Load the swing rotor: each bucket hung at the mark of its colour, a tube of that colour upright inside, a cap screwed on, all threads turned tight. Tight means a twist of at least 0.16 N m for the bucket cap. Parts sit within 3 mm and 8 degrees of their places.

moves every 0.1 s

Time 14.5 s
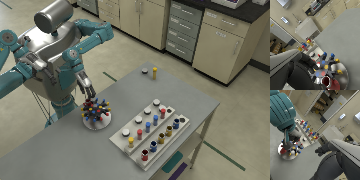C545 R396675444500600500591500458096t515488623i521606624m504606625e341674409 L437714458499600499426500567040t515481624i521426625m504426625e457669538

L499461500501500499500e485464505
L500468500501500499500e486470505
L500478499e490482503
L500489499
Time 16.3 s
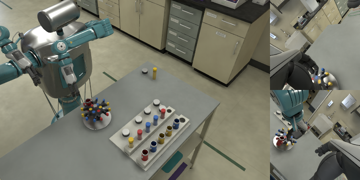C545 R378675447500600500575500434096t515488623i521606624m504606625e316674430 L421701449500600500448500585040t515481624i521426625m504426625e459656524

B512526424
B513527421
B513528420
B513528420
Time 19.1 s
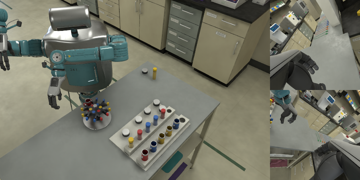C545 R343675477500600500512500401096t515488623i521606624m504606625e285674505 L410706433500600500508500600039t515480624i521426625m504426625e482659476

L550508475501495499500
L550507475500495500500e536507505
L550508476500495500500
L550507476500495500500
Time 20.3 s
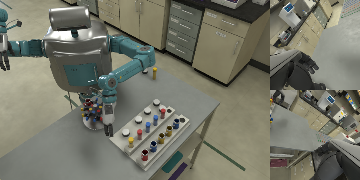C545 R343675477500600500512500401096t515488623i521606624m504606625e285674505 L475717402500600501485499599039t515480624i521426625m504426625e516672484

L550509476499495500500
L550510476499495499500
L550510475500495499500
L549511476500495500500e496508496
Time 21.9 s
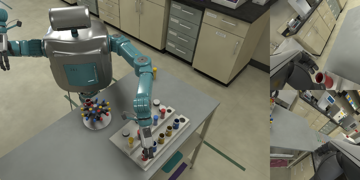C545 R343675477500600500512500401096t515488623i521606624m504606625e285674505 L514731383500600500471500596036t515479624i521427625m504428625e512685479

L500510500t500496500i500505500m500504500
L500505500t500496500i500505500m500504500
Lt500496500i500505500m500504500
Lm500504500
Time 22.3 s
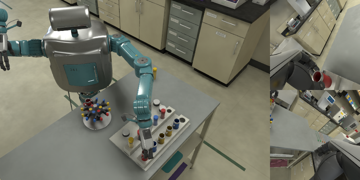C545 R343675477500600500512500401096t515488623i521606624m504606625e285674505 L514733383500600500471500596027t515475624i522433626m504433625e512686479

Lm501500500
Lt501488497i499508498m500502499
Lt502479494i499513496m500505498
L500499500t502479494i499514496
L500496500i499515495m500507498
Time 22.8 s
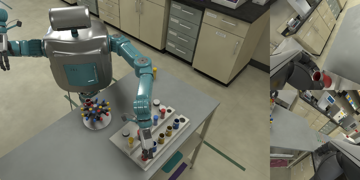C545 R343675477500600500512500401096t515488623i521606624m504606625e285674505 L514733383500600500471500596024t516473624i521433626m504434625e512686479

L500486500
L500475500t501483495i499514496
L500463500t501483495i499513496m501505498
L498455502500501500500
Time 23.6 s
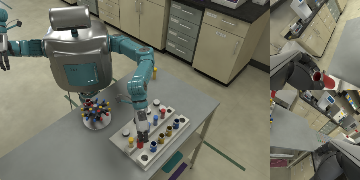C545 R343675477500600500512500401096t515488623i521606624m504606625e285674505 L506708390500600500472500596024t515473624i522434626m504434625e516672484

L464490536t501485496i499511497
L463493537501501500500t501486496i499510497m500504498
L463495537t501488497i499509498
L463496537t501489497m500503498
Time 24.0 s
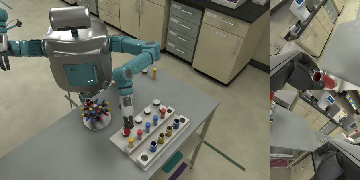C545 R343675477500600500512500401096t515488623i521606624m504606625e285674505 L491705406501600500473501596024t515473624i521434626m504434625e523669491

L463498537m500503499e504491508
L462499537i499509497e500490505
L462501536501501501500e498492502
L462502536e496491501
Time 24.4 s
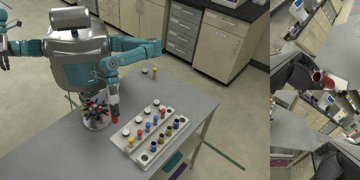C545 R343675477500600500512500401096t515488623i521606624m504606625e285674505 L475704421500600500473501596025t515474624i521434625m504434625e524665494

L465504534t501486496i500510497
L468506531t501485496m501504499
L475508524t501484496i500511497
L483509517i499511497
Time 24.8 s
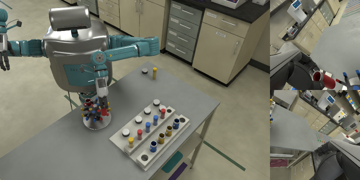C545 R343675477500600500512500401096t515488623i521606624m504606625e285674505 L462707434500600500474500596024t515473624i522434625m504434625e521662492

L492506509
hold
L499500500500501500500
Lt501486496i499510497
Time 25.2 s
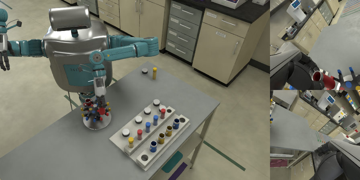C545 R343675477500600500512500401096t515488623i521606624m504606625e285674505 L460708437500600500474500597024t515473624i521434626m504434625e520662492

hold
L501502500t502487497
L501504500
L501507500499500499500
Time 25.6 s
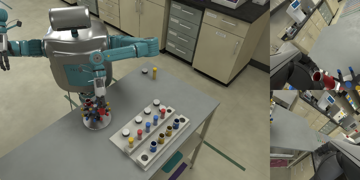C545 R343675477500600500512500401096t515488623i521606624m504606625e285674505 L460709437500600500474500597024t515474624i521434625m504434625e520663492

L500511500
L500519500
L500525500e501510496
L500528500e502511496
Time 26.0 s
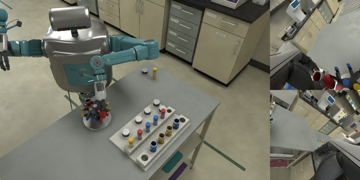C545 R343675477500600500512500401096t515488623i521606624m504606625e285674505 L460717437501600499474501597024t516474624i521434625m504434625e521666490

L500525500e500509496
L500520500
L500514500
L500509500
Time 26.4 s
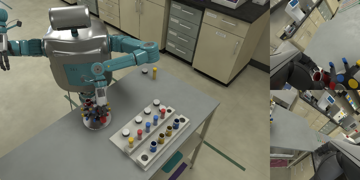C545 R343675477500600500512500401096t515488623i521606624m504606625e285674506 L460726437501600499474501597024t516474624i521434625m504434625e521670489

L500505500
L500502500
hold
L500500500
hold
Lt500490498i500507498m500503499
Lt500497499i500502499m500501499
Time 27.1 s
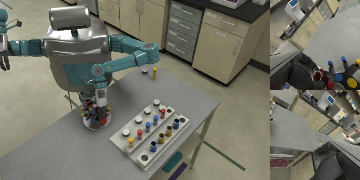C545 R343675477500600500512500401096t515488623i521606624m504606625e285674506 L460727437501600499474501597025t516474624i521434625m504434625e521671489

Lt500501500i500499500m500499500
Lt500501500i500499500m500498500
Lt500501500i500498500m500498500
Lt500502500i500498500m500497500
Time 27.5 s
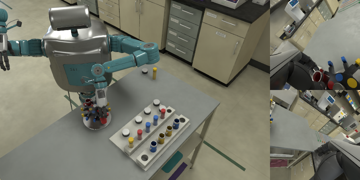C545 R343675477500600500512500401096t515488623i521606624m504606625e285674506 L460727437501600499474501597029t516476624i521432625m504432625e521671489

Lt500506500i500494500m500494500
Li500494500m500494500
Lt500503500
hold
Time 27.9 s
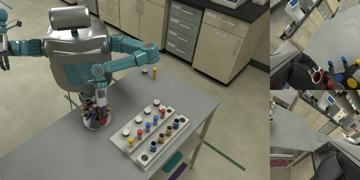C545 R343675477500600500512500401096t515488623i521606624m504606625e285674506 L460727437501600499474501597040t515481624i521426625m504426625e521671489

L500498500
L501489499
L505480497i500501500
L517479489
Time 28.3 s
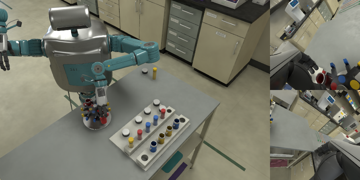C545 R343675477500600500512500401096t515488623i521606624m504606625e285674506 L461723436501600499474501597040t515481624i521425625m504426625e522669490

L530484480500499500500t500499500
L538492475
L541498473e515507513
L542502472500499500500e512506511
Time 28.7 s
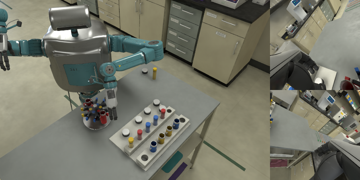C545 R343675477500600500512500401096t515488623i521606624m504606625e285674506 L475719426501600499474501596039t515480624i521426625m504426625e528671495

L542503472
L542505472
L542506472500500500500
L542507473
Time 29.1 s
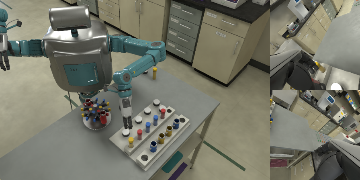C545 R343675477500600500512500401096t515488623i521606624m504606625e285674505 L493721414500600500473500596039t515480624i521426625m504426625e531674497

L541507473
L541508472499499500500e498506496
L540508472
L538508474
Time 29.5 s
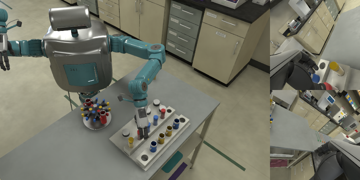C545 R343675477500600500512500401096t515488623i521606624m504606625e285674505 L511724403500600500472500596039t515480624i521426625m504426625e530678495

L535508477
L528507481
L520505486
L511503493
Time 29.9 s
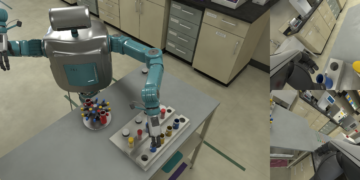C545 R343675477500600500512500401096t515488623i521606624m504606625e285674505 L524727395500600500472500596039t515480624i521426625m504426625e526681490

hold
hold
L500499500
L500501500
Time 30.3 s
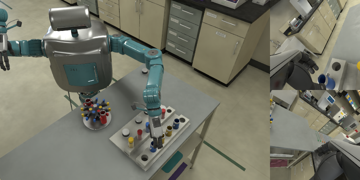C545 R343675477500600500512500401096t515488623i521606624m504606625e285674505 L525727394500600500472501596039t515480624i521426625m504426625e526682490

L500507500501499500500
L500513501t500498500i500503500m500502500
L499514500t500495500i500505500m500505500
L500511500i500505500
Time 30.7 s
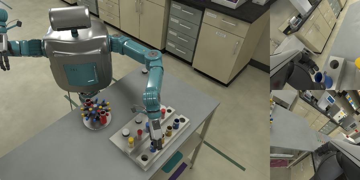C545 R343675477500600500512500401096t515488623i521606624m504606625e285674505 L525732394500600501471500596032t516477624i521430625m504429625e526683490

Lt500496500i500505500m500505500
L500501500t500496500i500505500m500504500
L500500500t499500500i500501500m500499500
Lt500491498i499506498m500501499
Lt501482495i499511496m500504498
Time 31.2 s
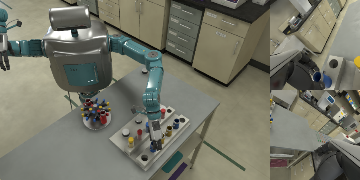C545 R343675477500600500512500401096t515488623i521606624m504606625e285674505 L525733394500600500471500596027t515475624i521433625m504432625e526684490

Lt502477493i499515495m500507498
L500499500
L500496500t503477492i500517495m500507498
L500486500500502500500t503476492
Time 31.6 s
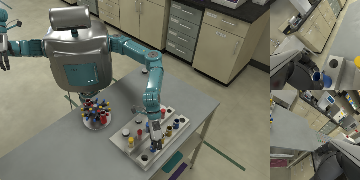C545 R343675477500600500512500401096t515488623i521606624m504606625e285674505 L525732394500600501471500596024t515472624i521434625m504433624e526684490

L500474500500504500500t503477493i499517495
L499462500500507500500t503479493i498516495m501507498e496483500
L498455502500510500500e496481501
L491455509500513500500t502482494i499513496m501505498e501481506
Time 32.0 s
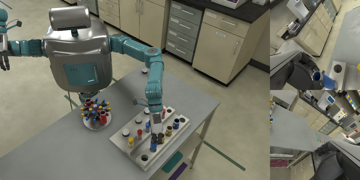C545 R343675477500600500512500401096t515488623i521606624m504606625e285674505 L524717394500600500481500598023t516472624i521434625m504434625e525678490

L482462518500514501500t501484495i500512496
L473472526500514500500t501485496i500511497m500504499
L466482533500514500500
L462490536500514500500
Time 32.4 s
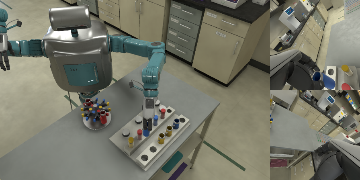C545 R343675477500600500512500401096t515488623i521606624m504606625e285674505 L514705405501600500502500600024t515473624i522434625m504433625e531673497

L462494536501513501500t502485496
L462497536501513501500
L461499537501514501500t502486496e510499516
L461500537501514501500e508497514
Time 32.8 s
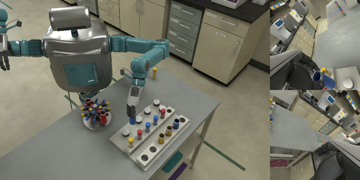C545 R343675476500600500512500401096t515488623i521606624m504606625e285674505 L497703420501600500522500598024t516473624i522434625m504433625e537673505

L462501537501514501500
L462503536501514500500t501485496
L461503536501514500500
L461503536501514501500
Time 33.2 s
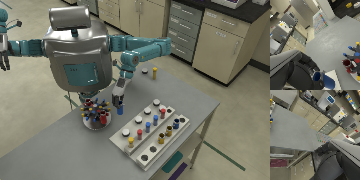C545 R344675477500600500512500401096t515488623i521606624m504606625e285674505 L481704435501600500541500591024t516473624i522434625m504433625e539673509

L461504537501514501500
L462505537500514501500e500497502
L462505536500513501500
L464505534501513501500
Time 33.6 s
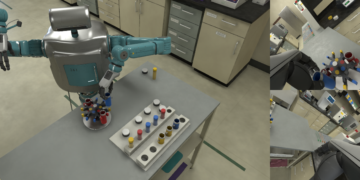C545 R343675477500600500512500401096t515488623i521606624m504606625e286674505 L465706451500600499559500581024t515473624i522434625m504433625e539672510

L467505531501512500500
L473505525501510500500
L480503518501507501500
L490501510
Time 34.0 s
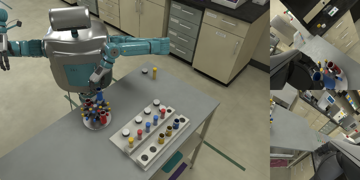C545 R343675477500600500512500401096t515488623i521606624m504606625e286674505 L453708462500600500570500572024t515473624i522434625m504433625e536671506

L497500503500501500500
L500500500
hold
hold
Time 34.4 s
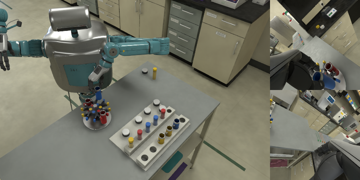C545 R343675477500600500512500401096t515488623i521606624m504606625e286674505 L452708463500600500571500571024t515473624i522434625m504433625e536671506

L501502499499502500500t502485496m501505498
L501505499498504500500
L500508500
L500511500
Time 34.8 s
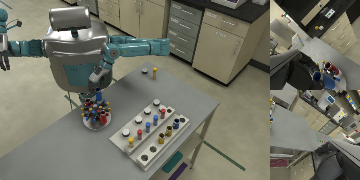C545 R344675477500600500512500401096t515488623i521606624m504606625e286674505 L452710462500600498573501568024t516473624i522434625m504434625e537672506

L500518500i498512497
L500526500t501484496e503508500
L500528500
L500525500
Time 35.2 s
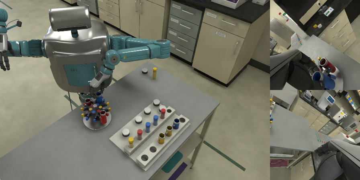C545 R343675477500600500512500401096t515488623i521606624m504606625e286674505 L452720462500600498573501568024t516473624i521434626m504434625e538676506

L500520501
L500514501t501486496i500511497
L500509500i500510497
L500506499t501487496m500504498
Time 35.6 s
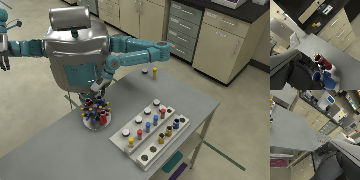C545 R343675477500600500512500401096t515488623i521606624m504606625e286674505 L452726463500600498573501568024t516473624i521434626m504434625e538679506

hold
Lt501485496
Lt502482495i499511496m500504498
Lt502480494i499512496m500505498
Lt501485496i499509497m500504499
Lt500495499i500503500m500501500
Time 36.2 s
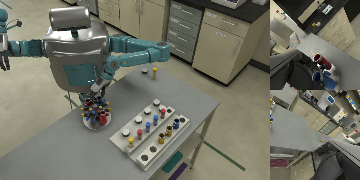C545 R343675477500600500512500401096t515488623i521606624m504606625e286674505 L452727462500600499573501568024t516474624i521435625m504434624e538680505

Lt500501500i500499500m500499500
Lt500502500i500499500m500499500
Lt500502500i500498500m500498500
Lt500502500i500498500m500497500
Lt500505500i500493500m500494500
